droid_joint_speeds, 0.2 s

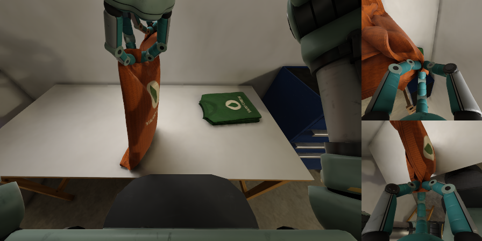R joints 119 5 -56 101 -122 128 27, 354 89 1297, 32 34 -89, -76 -47 -45, 5, tips 0 -12 145, 8 3 142, -10 5 143. L joints 129 24 -92 79 -109 103 53, 581 91 1297, 49 -17 -86, 79 50 35, 3, tips 0 10 144, 8 -4 143, -7 -4 143. Torso joints 356. Base. Head 0 48. Camera 105 1 1389, 67 0 -75, 0 -100 0

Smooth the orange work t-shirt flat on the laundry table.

[0.18, 0.04, 0.00, -0.23, 0.08, 0.02, -0.19, 0.96, 0.000, 0.000, 0.000, 0.000, 0.000, 0.000, 0.000, 0.000, 0.000, 0.13, -0.16, -0.03, -0.35, 0.07, 0.13, -0.24, 0.93, 0.000, 0.000, 0.000, 0.000, 0.000, 0.000, 0.000, 0.000, 0.000, 0.000, 0.000, 0.000, 0.00, 0.00, 0.00]
